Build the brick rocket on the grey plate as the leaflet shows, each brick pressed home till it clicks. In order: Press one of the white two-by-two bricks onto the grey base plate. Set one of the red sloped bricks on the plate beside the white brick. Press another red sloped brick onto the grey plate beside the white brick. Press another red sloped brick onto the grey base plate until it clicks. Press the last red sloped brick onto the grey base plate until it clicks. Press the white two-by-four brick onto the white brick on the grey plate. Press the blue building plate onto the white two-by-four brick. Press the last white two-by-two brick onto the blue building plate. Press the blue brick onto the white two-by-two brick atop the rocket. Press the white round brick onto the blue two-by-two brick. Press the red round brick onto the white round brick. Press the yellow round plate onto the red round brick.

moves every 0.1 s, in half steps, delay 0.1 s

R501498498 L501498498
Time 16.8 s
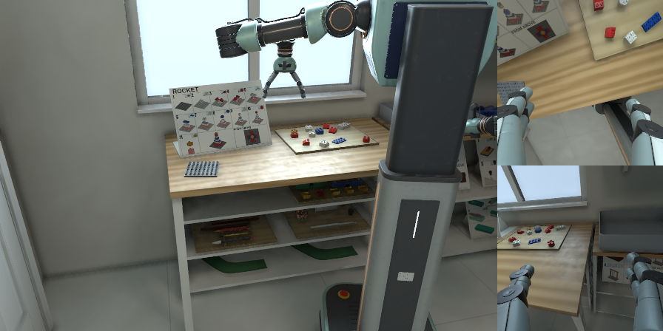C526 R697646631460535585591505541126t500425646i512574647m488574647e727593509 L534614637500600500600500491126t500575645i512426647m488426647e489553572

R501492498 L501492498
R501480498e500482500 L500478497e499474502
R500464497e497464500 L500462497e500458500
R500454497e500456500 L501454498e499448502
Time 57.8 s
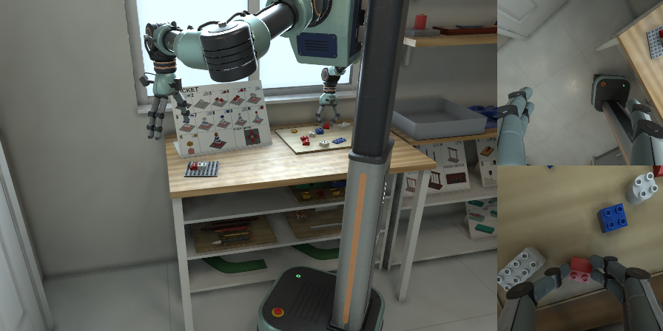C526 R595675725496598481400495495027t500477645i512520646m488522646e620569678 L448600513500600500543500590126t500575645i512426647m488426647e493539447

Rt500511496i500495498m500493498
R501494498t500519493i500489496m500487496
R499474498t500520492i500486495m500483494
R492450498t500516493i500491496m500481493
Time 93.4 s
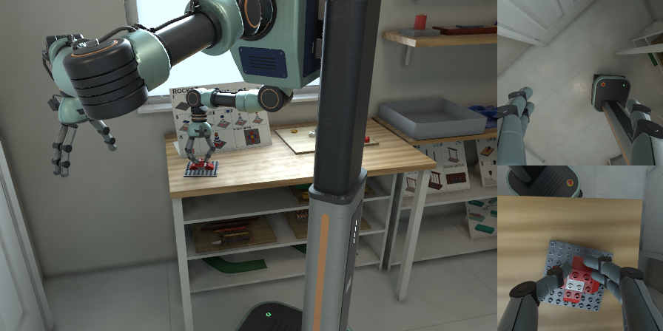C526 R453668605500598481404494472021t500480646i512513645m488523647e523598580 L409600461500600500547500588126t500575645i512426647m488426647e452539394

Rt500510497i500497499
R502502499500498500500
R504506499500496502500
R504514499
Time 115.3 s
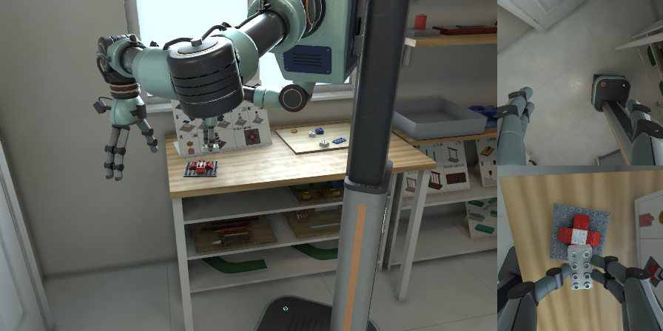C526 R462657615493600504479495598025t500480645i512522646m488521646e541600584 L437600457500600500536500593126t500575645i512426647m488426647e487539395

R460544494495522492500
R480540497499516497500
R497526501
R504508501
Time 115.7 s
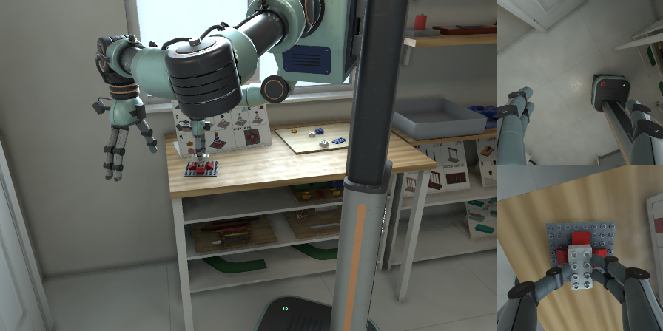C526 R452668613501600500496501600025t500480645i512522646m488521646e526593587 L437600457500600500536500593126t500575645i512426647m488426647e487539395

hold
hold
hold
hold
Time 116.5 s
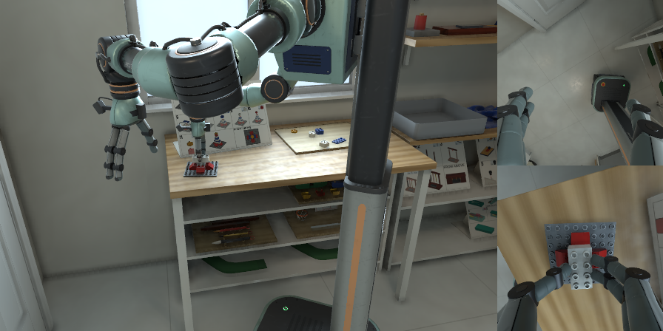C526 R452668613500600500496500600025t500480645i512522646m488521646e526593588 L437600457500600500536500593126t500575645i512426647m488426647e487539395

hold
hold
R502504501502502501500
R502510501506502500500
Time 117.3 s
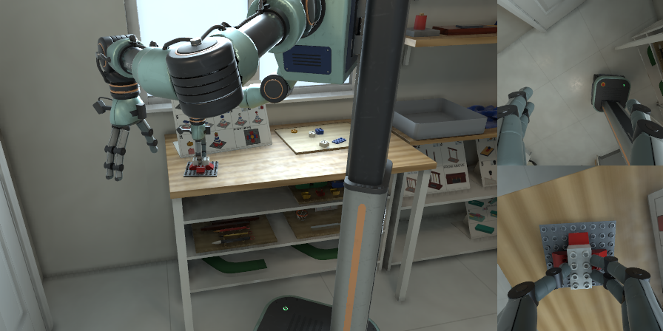C526 R452671614501600502499498600025t500479645i512521646m488521646e525593587 L437600457500600500536500593126t500575645i512426647m488426647e487539395

hold
R502504501
R502510501
R504514501
R504520501
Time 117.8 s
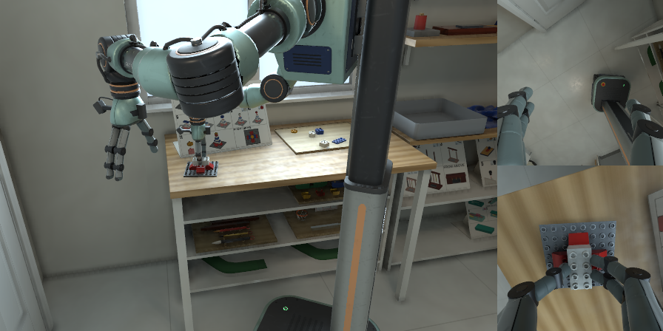C526 R452671614501600503499497600025t500479645i512521646m488521646e525592587 L437600457500600500536500593126t500575645i512426647m488426647e487539395

R504524501
R504526501
R504524501t500533482i500475490m500474490
hold
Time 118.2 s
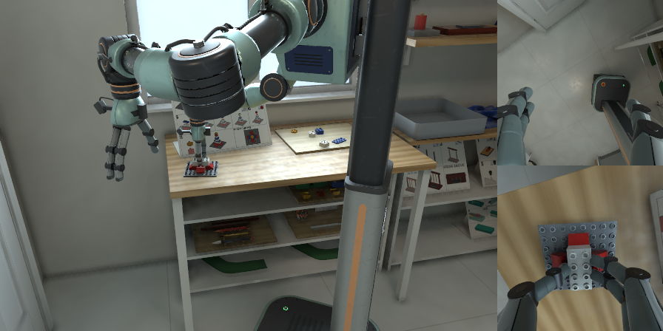C526 R452672614500600503499497600025t500479645i512520645m488520646e524592588 L438600456500600500536500593126t500575645i512426647m488426647e487539395

hold
hold
R504510501t500525489i500480493m500480493
R504500501t500509497i500493498m500493498
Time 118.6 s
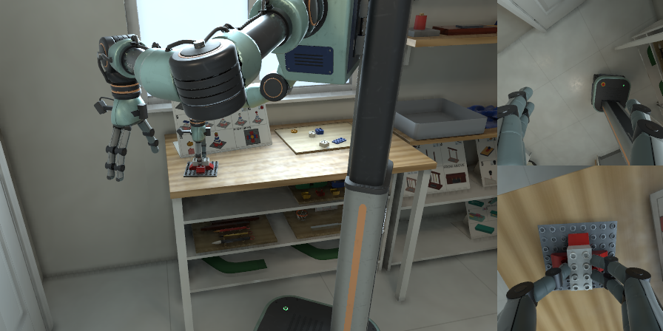C526 R452672614500600503499497600025t500479644i512521645m488521646e524592588 L438600456500600500536500593126t500575645i512426647m488426647e487540395

R502498501t500499500i500501500m500501500
Rt500498500i500502500m500502500
Rt500498500i500503500m500503500
Rt500497500i500503500m500503500
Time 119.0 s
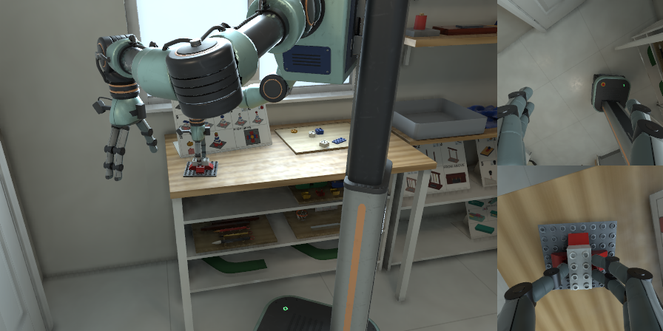C526 R452672614501600502499498600030t500476644i512523646m488523646e524593587 L437600457500600500536500593126t500575645i512426647m488426647e487539395

Rt500492500i500507500m500507500
Rt500493500
Rt500495501
R502496501i500502501
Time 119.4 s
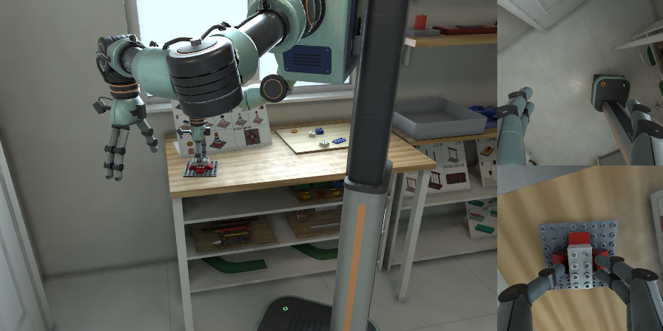C526 R452672614501600502499498600043t500469645i512529646m488529646e525593587 L437600457500600500536500593126t500575645i512426647m488426647e487539395

R502484501
R504470501
R504454501
R502446501
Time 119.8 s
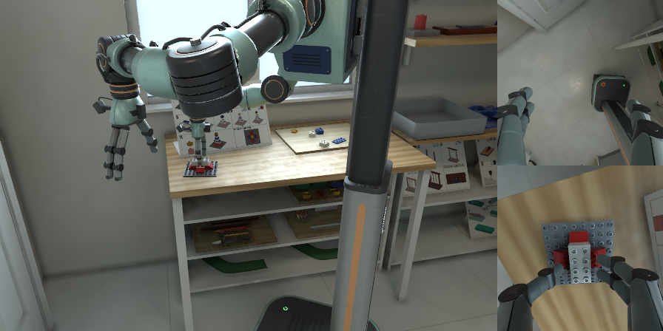C526 R452667614501600502499498600046t500468645i512531647m488530646e526593587 L437600457500600500536500593126t500575645i512426647m488426647e487539395

R502462501
hold
hold
hold
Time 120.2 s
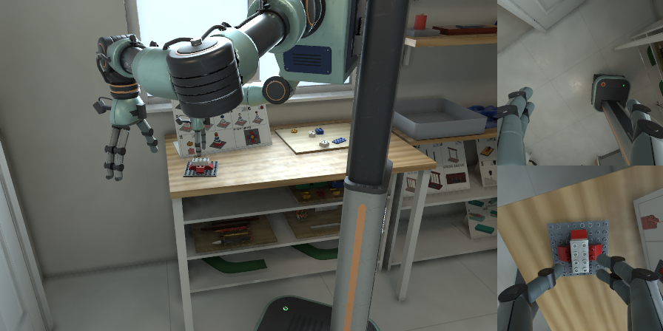C526 R452661614501600502499498600046t500468645i512531647m488530646e527594586 L437600457500600500536500593126t500575645i512426647m488426647e487539395

Rm500501500
Rt500494502i500506501m500507502
Rt500480504i500520503m500520504
Rt500468502i500534501m500532502
Rt500465498i500534499m500531499
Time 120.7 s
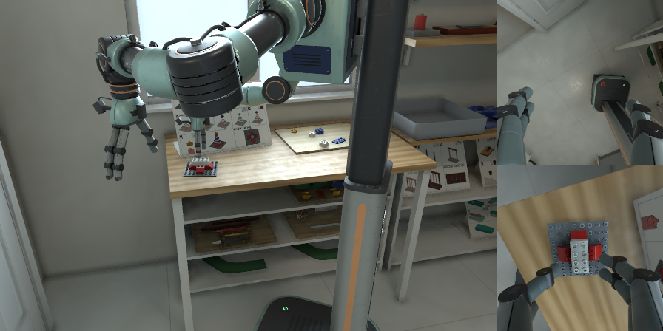C526 R452661614501600502499498600061t500460648i512538649m488539649e527594586 L437600457500600500536500593126t500575645i512426647m488426647e487539395

Ri500524496m500524496
Rt500487497i500512497
Rt500495498
Rt500499499
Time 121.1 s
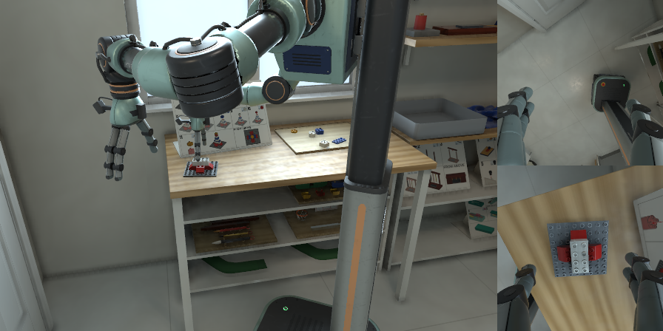C526 R452661614501600502499498600126t500427647i512571647m488570648e527594586 L437600457500600500536500593126t500575645i512426647m488426647e487539395

R507500505499500502500t500504500i500496500m500496500
R526510527494502511500t500512500i500488500m500488500
R552520551489502519500t500512500i500488500m500488500
R574528559486498520500t500510500i500489500m500489500
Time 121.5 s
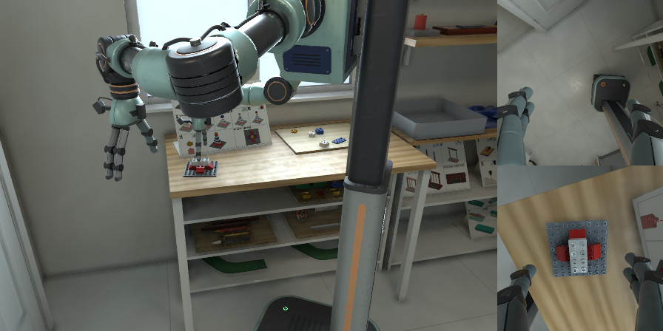C526 R454662616498600501500499600120t500430646i512568647m488567647e530595588 L437600456500600500536500593126t500575645i512426647m488426647e487539395

R585532557485492518500t500507500i500489500m500489500
R590532550486486514500t500505500i500489500m500488500
R592528545489484513500t500505500i500489500m500489500
R594524539490482511500t500507499i500489497m500489496
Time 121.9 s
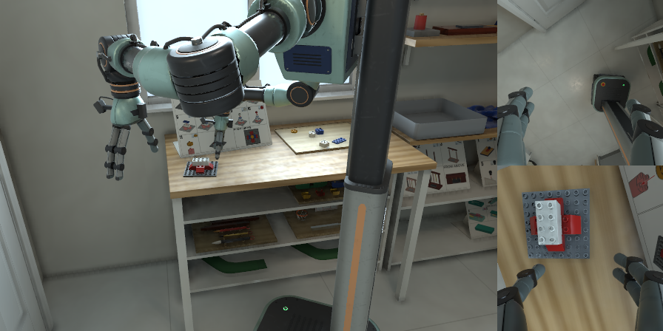C526 R469668627486599491495508600097t500441646i512555647m488555647e551599600 L437600457500600500536500593126t500575645i512426647m488426647e487539395

R597518538490482509500t500508499i500489493m500488491
R598512536492482510500t500508499i500488487m500487485
R602508536492482510500t500509497i500488487m500489488
R600502535492482510500t500509494i500496493m500496493
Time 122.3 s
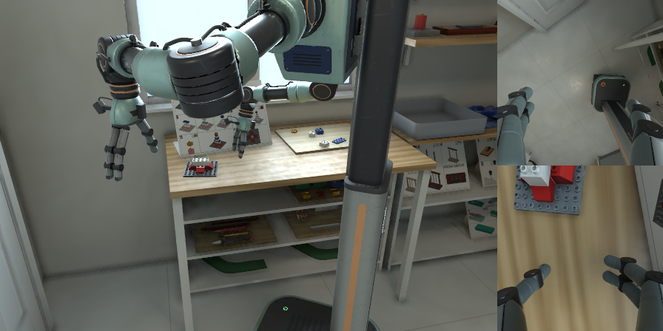C526 R492673636480596481479515597069t500450645i512538640m488536638e571596611 L437600457500600500536500593126t500575645i512426647m488426647e487539395

R602498536494480511500t500509491i500496496m500497498
R602492536495482509500t500513487
R602488536495482507500t500513495i500496498m500496499
R599486537497484508500t500498501i500499499m500499499
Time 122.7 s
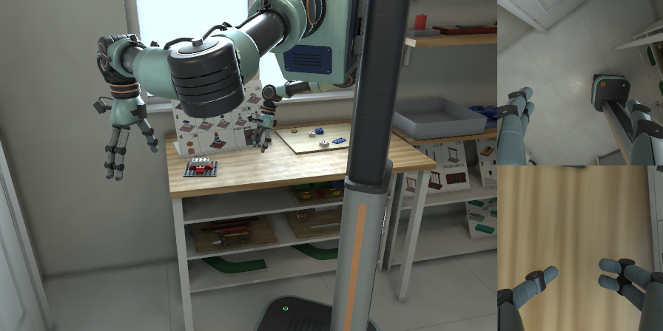C526 R513673644477593473465517592049t500464635i512531631m488530631e589586622 L437600457500600500536500593126t500575645i512426647m488426647e487539395

R596484540500484506500t500497499
R597484542504486506500t500499495m500501500
R593486543505486504500t500503495
R593486547508488501500t500506499i500495499m500495499
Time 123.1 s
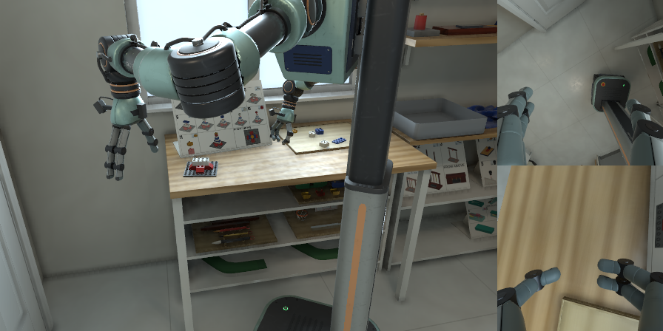C526 R535670653475592471453515587045t500467632i512529630m488529630e601570631 L437600457500600500536500593126t500575645i512426647m488426647e487539395

R591488548511490500500t500502499i500500501m500501500
R591494548512490496500i500501501
R590496550515490495500
R593498549515490493500t500499500i500501500
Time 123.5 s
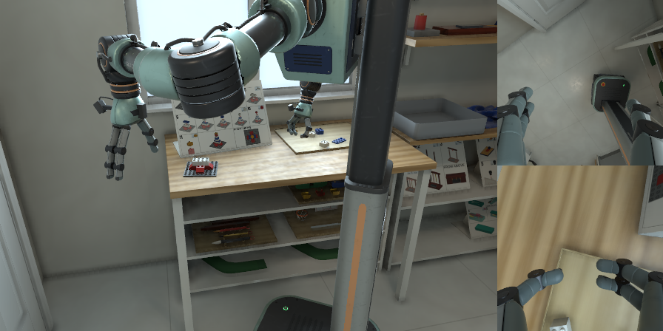C526 R552668662477594475446510584040t500470630i512528630m488528630e606556637 L437600457500600500536500593126t500575645i512426647m488426647e487539395

R592500547516492491500
R593502543517492489500
R596504540517492487500
R598504536516492485500
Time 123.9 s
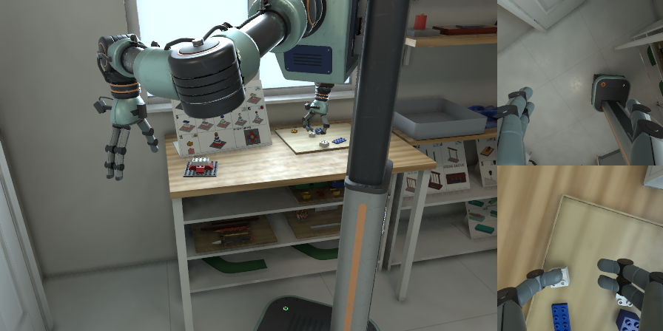C526 R575668675486598486440502580043t500469629i512529631m488530630e608549640 L437600457500600500536500593126t500575645i512426647m488426647e487539395

R595504531516494485500
R589502524514494486500
R577502516511496487500
R544500508
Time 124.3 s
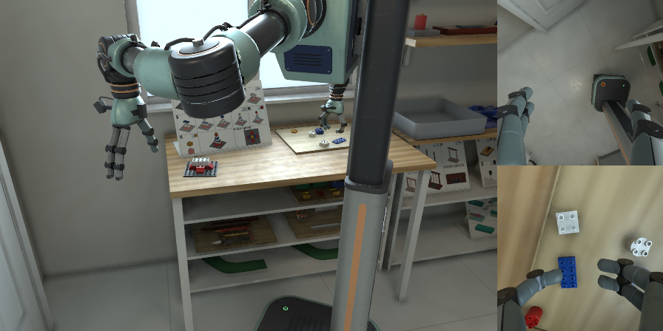C526 R593669682495600496437500577043t500469629i512529631m488530630e610547639 L437600457500600500536500593126t500575645i512426647m488426647e487539395

hold
hold
hold
hold
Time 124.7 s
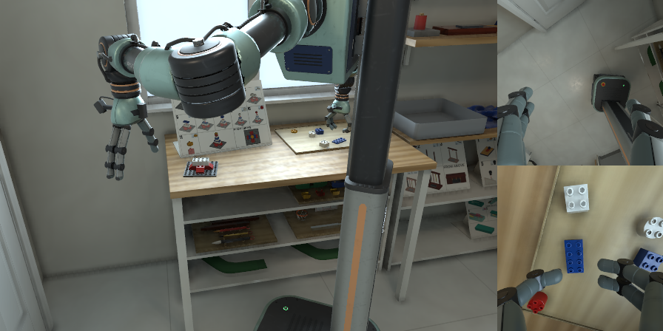C526 R601670684500600500436500577043t500469629i512529631m488530630e611546639 L438600457500600500536500593126t500575645i512426647m488426647e487539395

hold
hold
R501498498
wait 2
R505518491
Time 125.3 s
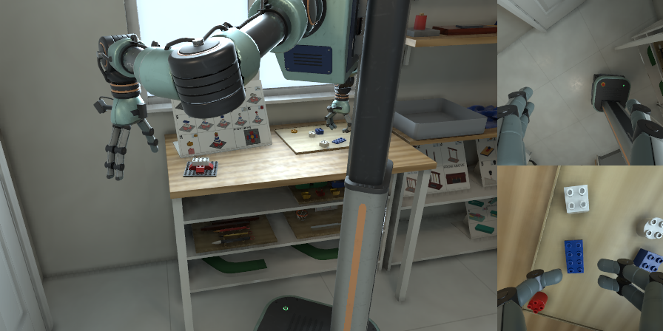C526 R601670683500600500436500577043t500469629i512529631m488530630e611546639 L437600457500600500536500593126t500575645i512426647m488426647e487539395

R507536486
R505546487
R505544493
R501534496503502499500
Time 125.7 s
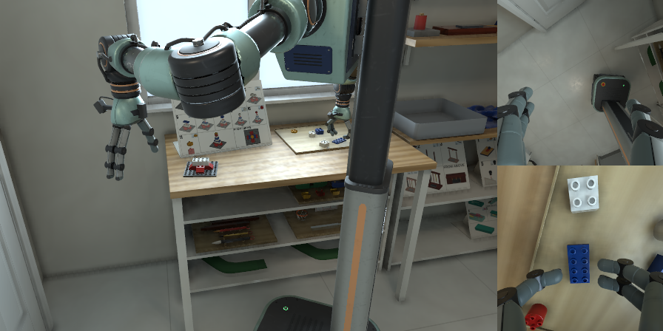C526 R602677681499600500436500577043t500469629i512529631m488530630e612555634 L438600457500600500536500593126t500575645i512426647m488426647e487539395

R501524496
R501512498500500500500
hold
hold
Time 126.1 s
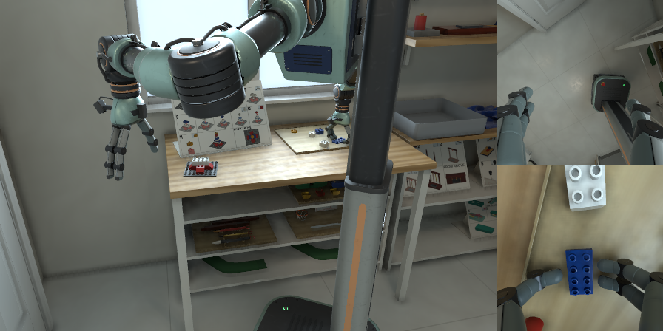C526 R602682681500600500436500577043t500469629i512529630m488530630e610563630 L437600457500600500536500593126t500575645i512426647m488426647e487539395

hold
Rt500506500i500495500m500495500
hold
hold
Ri500495500m500496500
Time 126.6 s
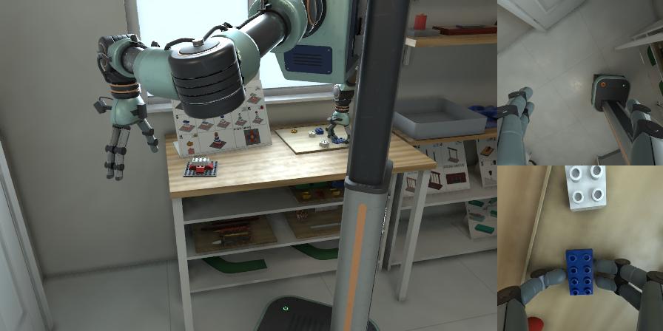C526 R602682681500600500436500577034t500474629i512525630m488526630e610563630 L437600457500600500536500593126t500575645i512426647m488426647e487539395

Rt500502500m500496500
Rt500502500i500495500m500496500
Rt500503500i500495500m500496500
Rt500499500i500500501m500500501
Rt500502498i500498499m500498499
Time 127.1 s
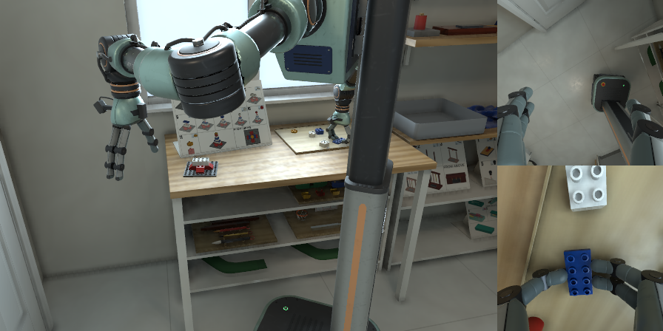C526 R602682681500600500436500577028t500476630i512520631m488521631e610563630 L437600457500600500536500593126t500575645i512426647m488426647e487539395

Rt500506497i500496498m500495498
Rt500509496i500493497m500493497
hold
Rt500510496i500492497m500493497
hold
Rt500510496m500493498
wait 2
R494476500
R483450500500502500500
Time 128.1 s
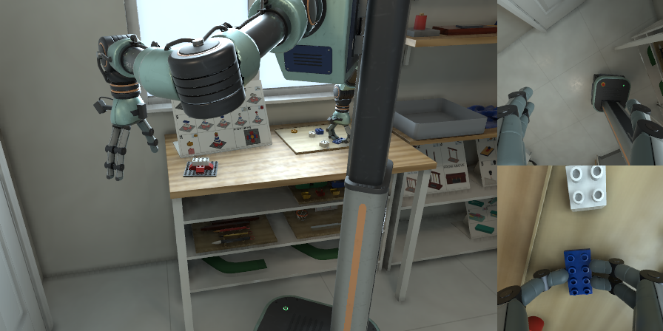C526 R602682681500600500436500577026t500477629i512519630m488520630e610563630 L437600457500600500536500593126t500575645i512426647m488426647e487539395

R455440496500508500500
R424442491500512500500
R404452484500512500500
R397464479500512500500
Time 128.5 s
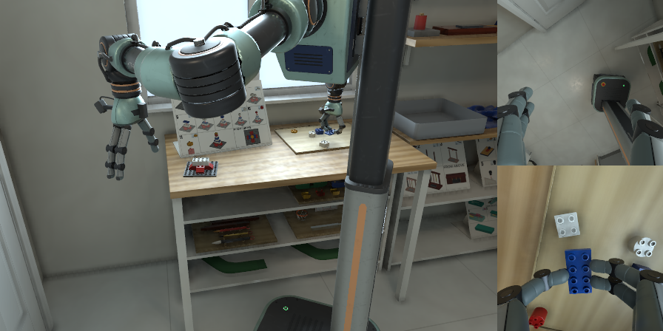C526 R590669680500600501441500581025t500477629i512520630m488520630e610546640 L438600457500600500536500593126t500575645i512426647m488426647e487539395

R399472478499514502500
R399476478499514502500
R401482474500514500500
R400484471500514500500
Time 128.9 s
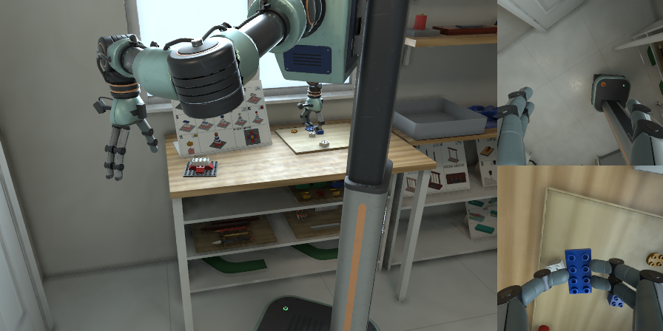C526 R570664676500600501448500585025t500477629i512520630m488520630e602539646 L437600457500600500536500593126t500575645i512426647m488426647e487539395

R400486470499512502500
R399488467499512502500
R398490464499514502500
R401492463500512500500
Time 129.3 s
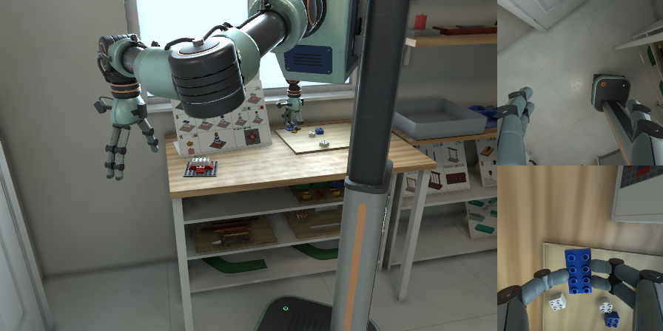C526 R544661668500600500458500591025t500477629i512520630m488520630e603554641 L437600457500600500536500593126t500575645i512426647m488426647e487539395

R403494462502512501500
R400494459502512501500
R403496456500512500500
R402496453500512500500
